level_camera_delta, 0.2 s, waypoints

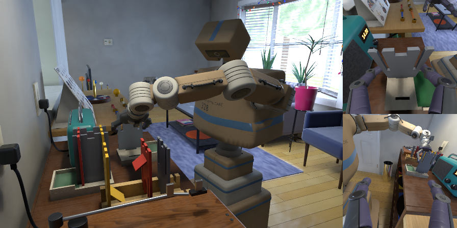R -69 248 1127, 29 22 -93, -93 -17 -33, 126, tips 0 -74 146, 0 74 147. L -150 266 824, -29 61 74, 93 0 36, 84, tips 0 54 146, 0 -47 147. Base. Camera 372, 0 25 97, 100 0 0

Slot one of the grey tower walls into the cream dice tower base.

R500500500 L500507499500500500485t500482500i500526497 B500500500
